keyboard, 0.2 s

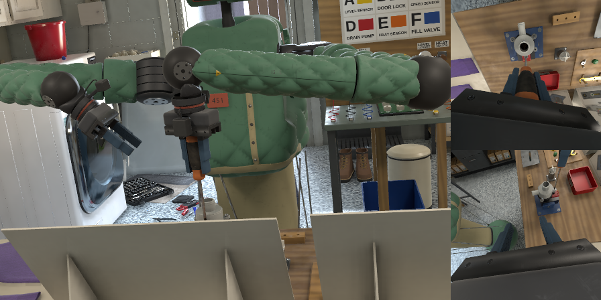R -261 340 1368, 70 70 -10, -14 0 -99, 55. L -101 364 1215, 0 100 0, 85 0 -52, 29. Camera 584, -3 27 96, 99 12 0

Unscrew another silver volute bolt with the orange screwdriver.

L> d1 r1 e23 x29
